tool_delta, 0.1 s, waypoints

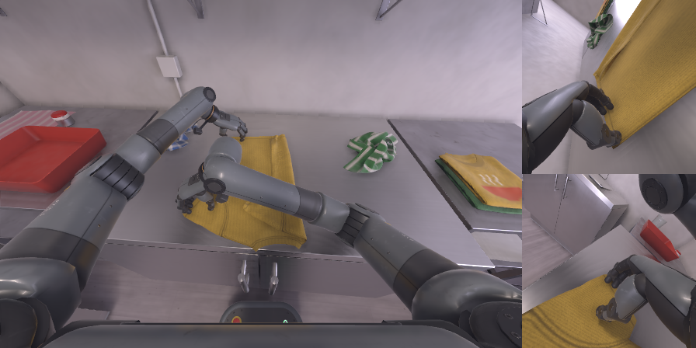R -188 466 275, -1 100 -1, -100 -1 -4, 47, tips 17 15 124, 26 78 124, 6 79 125, -15 79 121. L -116 466 620, 3 95 31, -100 5 -6, 43, tips 17 -17 123, 26 -76 124, 6 -77 125, -15 -77 121. Base. Head 0 49. Camera 484, 0 75 66, 100 0 0

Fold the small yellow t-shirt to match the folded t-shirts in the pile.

R500500502499500500494t500505500i500495500m500495500r500495500 L501499503500501500494t500495500i500505500m500505500r500505500 B500500500 E499500
